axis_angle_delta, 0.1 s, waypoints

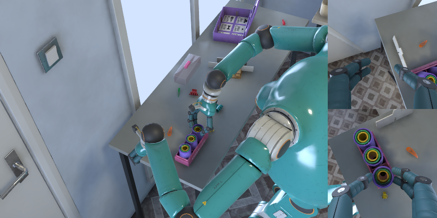R 378 132 73, 10 35 -93, 97 -24 1, 39, tips 0 -28 145, 12 28 146, -12 29 146. L 429 380 128, 41 -9 -91, -21 -98 0, 50, tips 0 34 145, 12 -33 146, -12 -33 146. Base. Camera -320 935 1396, 49 -45 -75, -74 -67 -9

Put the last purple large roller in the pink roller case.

right position: 0.0 0.0 -0.6; rotation: 0.63 -0.77 -0.04 0.4; gripper: 2.5; thumb: 0.0 0.3 0.0; index: 0.0 -0.2 0.0; middle: 0.0 -0.2 0.0
left position: 0.0 0.1 0.0; rotation: 0.43 -0.15 -0.89 0.2; gripper: 5.0; thumb: 0.0 0.0 0.0; index: 0.0 0.0 0.0; middle: 0.0 0.1 0.0
base: 0.0 0.0 0.0
